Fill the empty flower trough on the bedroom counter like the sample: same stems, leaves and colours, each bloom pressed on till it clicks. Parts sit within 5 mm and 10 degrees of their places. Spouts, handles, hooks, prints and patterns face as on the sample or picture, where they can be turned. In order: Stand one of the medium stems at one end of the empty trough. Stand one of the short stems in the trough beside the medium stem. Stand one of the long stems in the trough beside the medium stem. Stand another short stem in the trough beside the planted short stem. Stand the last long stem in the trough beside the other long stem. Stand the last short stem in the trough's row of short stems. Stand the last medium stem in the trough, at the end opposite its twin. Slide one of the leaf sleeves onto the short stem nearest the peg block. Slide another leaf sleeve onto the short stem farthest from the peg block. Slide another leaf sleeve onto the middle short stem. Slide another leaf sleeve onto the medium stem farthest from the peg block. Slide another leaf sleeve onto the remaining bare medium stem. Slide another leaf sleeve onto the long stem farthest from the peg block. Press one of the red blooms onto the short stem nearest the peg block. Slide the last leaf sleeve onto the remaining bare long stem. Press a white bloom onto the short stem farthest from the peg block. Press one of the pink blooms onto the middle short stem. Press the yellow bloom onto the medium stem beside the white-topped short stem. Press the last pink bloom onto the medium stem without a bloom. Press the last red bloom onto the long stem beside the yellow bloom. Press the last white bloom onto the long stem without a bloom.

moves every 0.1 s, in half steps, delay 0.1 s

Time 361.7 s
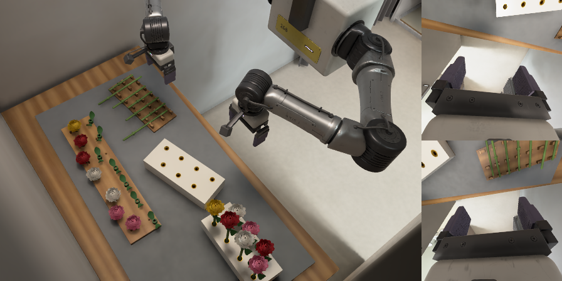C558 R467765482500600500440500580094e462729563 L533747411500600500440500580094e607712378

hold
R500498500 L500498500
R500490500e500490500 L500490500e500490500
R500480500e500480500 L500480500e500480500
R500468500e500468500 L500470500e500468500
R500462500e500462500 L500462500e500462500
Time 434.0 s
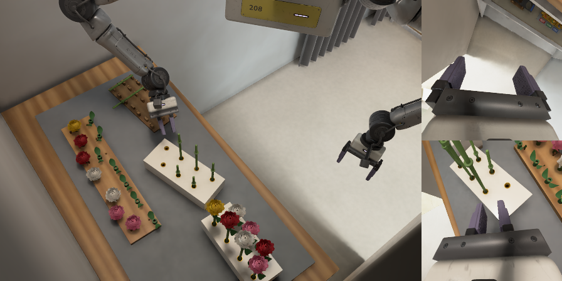C558 R472794441522564427404502472024e412704496 L625798409479594473421500562094e691695425

R450518548533524507500e488472505
R450516546533524505500
R450516548535522505500
R450516550534522503500
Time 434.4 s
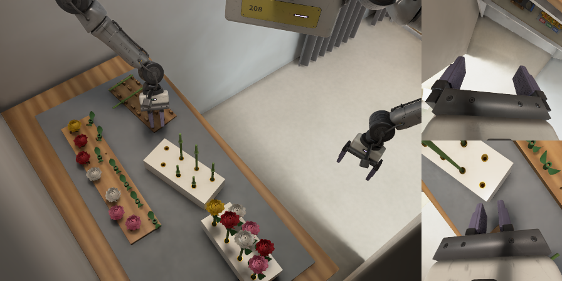C558 R462798451508580441401502489024e410699498 L625798409479594473421500561094e691696425

R450516550534522501500
R450516550534522499500
R452516550534522499500
R452514550534522499500
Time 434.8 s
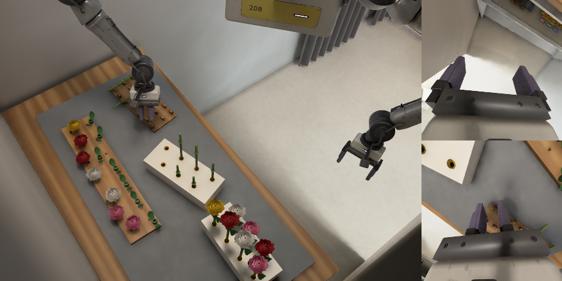C558 R452801461500592462400502505024e408693500 L625798409479594473421500562094e691696425

R454514552534524497500
R452514550534524495500
R454514552534522493500
R454514550533522491500
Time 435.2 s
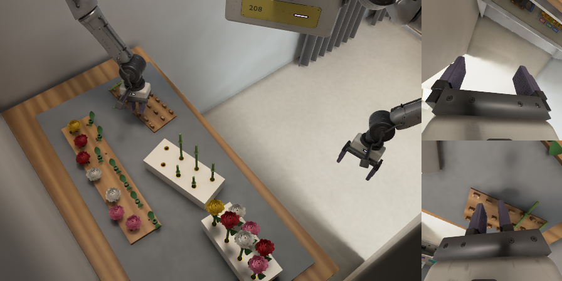C558 R442804472498599485402502522024e407689502 L625798409479594473421500562094e691696425

R454512552533522489500
R454512552533524489500
R456512552533524489500
R458512550531522487500
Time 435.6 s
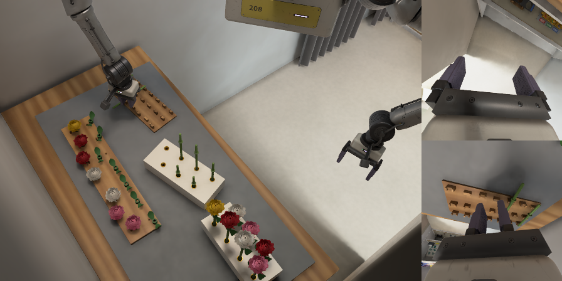C558 R433807482505600508407502538024e407686502 L625798409479594473421500562094e691696425

R458512550531522485500
R458510552531522483500
R458510550531524483500e504516500
R460510550529524481500e504520500
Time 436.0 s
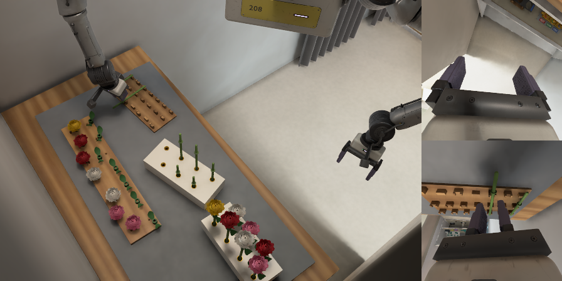C558 R424809493518595527414502552024e407686501 L625798409479594473421500561094e691696425

R460510550528522479500
R460508546526522480500
R462506543526522480500
R469506537521518484500
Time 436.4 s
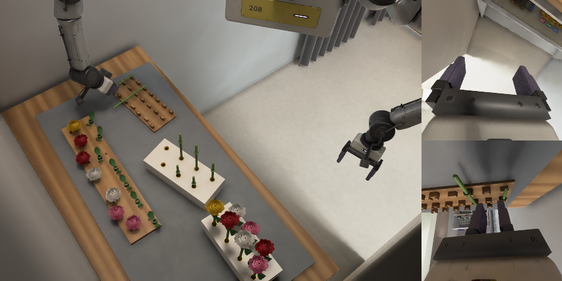C558 R415811503536584540424501565024e408691500 L625798409479594473421500561094e691696425

R478506524515514489500
R487504515507508493500
R493502509504504498500
hold
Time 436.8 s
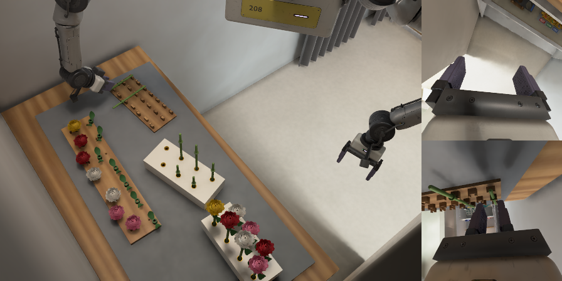C558 R411812507546577544430501572024e409697498 L625798409479594473421500561094e691696425

R500500500502500500500
hold
hold
hold
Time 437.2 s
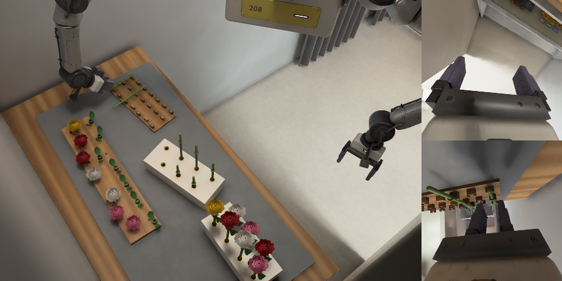C558 R411812508546577545430500572024e409698498 L625798409479594473421500562094e691696425

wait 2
R500520502
R502542502
R504550502
R502542500
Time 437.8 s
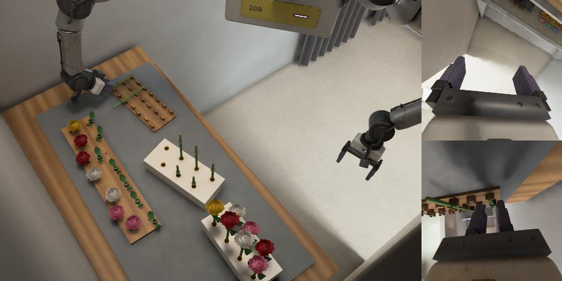C558 R411817508546576545430500572024e411702497 L625798409479594473421500561094e691696425

R498526500
hold
hold
R500498498500500500494
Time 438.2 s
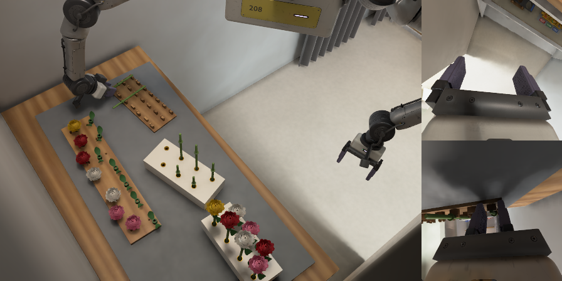C558 R411822508546577545430500572024e414708495 L625798409479594473421500561094e691696425

hold
R500500500
hold
hold
R500500500500500500494
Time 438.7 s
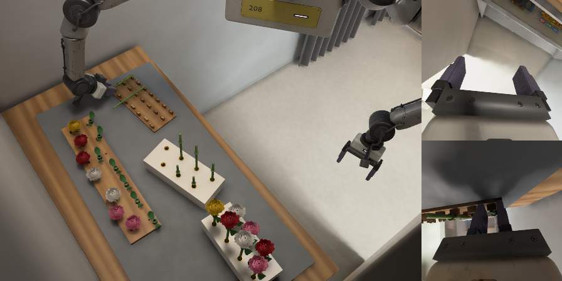C558 R411821508546576545430500572018e414708495 L625798409479594473421500562094e691696425

hold
R500500500500500500496
hold
R500500500500500500497
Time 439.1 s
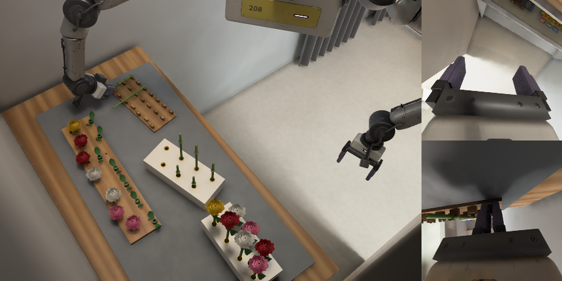C558 R411821508546576545430500572007e414708495 L625798409479594473421500561094e691696425

hold
hold
R500500500500500500505
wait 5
R502472496498498502500
R507444487494494505500
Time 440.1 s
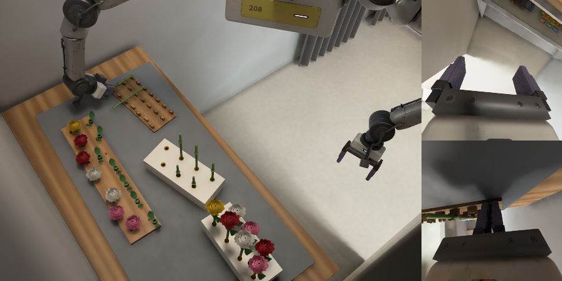C558 R411821508546576545430500572006e414708495 L625798409479594473421500561094e691696425

R514436471487488509500
R528450451481482514500
R539466440475476518500e483438512
R539472438473476518500
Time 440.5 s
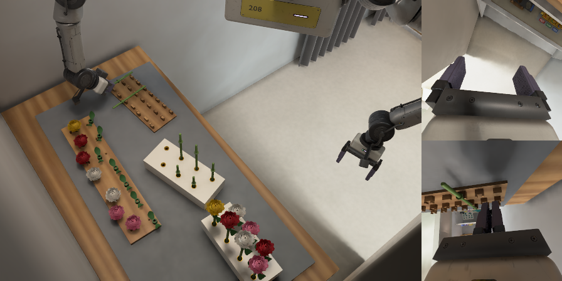C558 R414811502538583542425501566006e408693499 L625798409479594473421500562094e691696425

R537474437473476518500
R537474439473476518500
R539474434471476517500
R539474434471476515500
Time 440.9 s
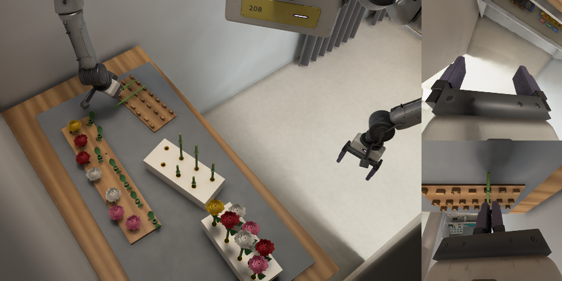C558 R422805489519593530414501552006e406685502 L625798409479594473421500561094e691696425

R537474435471476513500
R539474436471476511500
R539472436469476511500
R539472436469476511500
